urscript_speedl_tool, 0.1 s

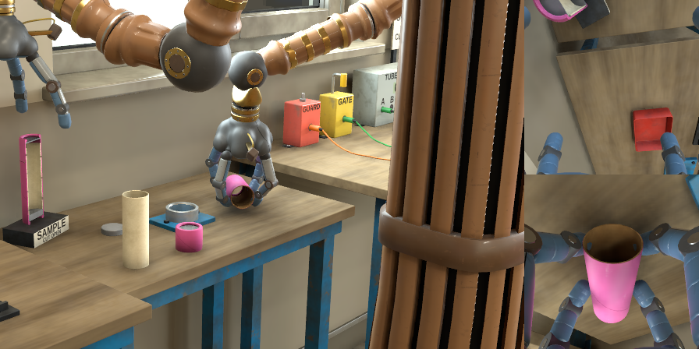R -30 567 1826, -4 98 17, -83 -13 55, 66, tips 0 -42 177, 42 2 178, 3 44 177, -43 -3 178. L -446 341 1507, 0 100 0, 100 0 -4, 195, tips 0 110 179, 110 0 179, 0 -110 179, -110 0 179. Camera 602, 1 28 96, 100 -3 0

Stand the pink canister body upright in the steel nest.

speedl(in_tool([-0.021, 0.026, -0.168, -0.01, -0.04, 0.08]), a=5) # right
rq_move(188) # right
set_thumb([0.000, 0.000, 0.000]) # right
set_index([-0.001, -0.013, -0.008]) # right
set_middle([-0.011, 0.000, -0.007]) # right
set_ring([-0.001, 0.010, 0.001]) # right
speedl(in_tool([0.000, 0.000, 0.000, 0.00, 0.00, 0.00]), a=5) # left
rq_move(0) # left
set_thumb([0.000, 0.000, 0.000]) # left
set_index([0.000, 0.000, 0.000]) # left
set_middle([0.000, 0.000, 0.000]) # left
set_ring([0.000, 0.000, 0.000]) # left
